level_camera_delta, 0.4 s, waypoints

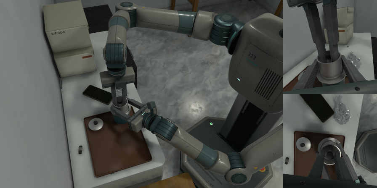R -88 774 638, 0 100 0, 96 0 27, 28. L -91 805 640, -72 24 65, 67 0 74, 65. Camera 913, 0 75 66, 100 -1 0

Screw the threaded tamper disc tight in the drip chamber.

R501499500500454500500 L500499500500500500489
